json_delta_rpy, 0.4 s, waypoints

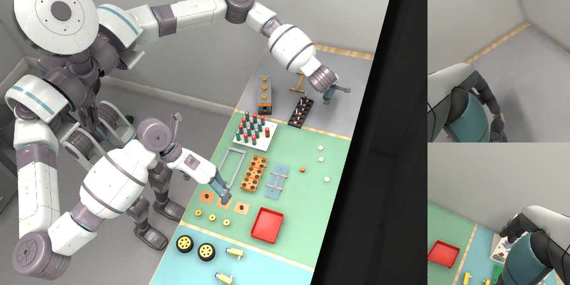R 629 -121 408, 0 0 -100, 100 0 0, 119, tips 21 -14 152, 30 130 154, 6 130 155. L 713 619 69, 1 -5 -100, 23 -97 5, 2, tips 24 -42 134, 27 -74 136, 9 -55 80. Base. Camera 1128 -562 1558, -40 42 -82, 83 54 -14

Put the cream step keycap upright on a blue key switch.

{"right": {"position": {"x": -0.7, "y": 0.6, "z": 0.1}, "rotation": {"roll": -0.1, "pitch": 0.0, "yaw": 0.0}, "index": {"index_x": 0.0, "index_y": -0.1, "index_z": 0.0}, "middle": {"middle_x": 0.0, "middle_y": -0.1, "middle_z": 0.0}}, "left": {"position": {"x": -63.6, "y": 57.3, "z": 32.1}, "rotation": {"roll": -0.5, "pitch": -0.3, "yaw": -27.9}, "grip": 0.00, "thumb": {"thumb_x": 1.0, "thumb_y": -7.7, "thumb_z": -3.3}, "index": {"index_x": 1.1, "index_y": 7.0, "index_z": -3.3}, "middle": {"middle_x": 0.0, "middle_y": 0.2, "middle_z": 0.1}}, "base": {"forward": 0.0, "left": 0.1, "turn_left": 0.0}}
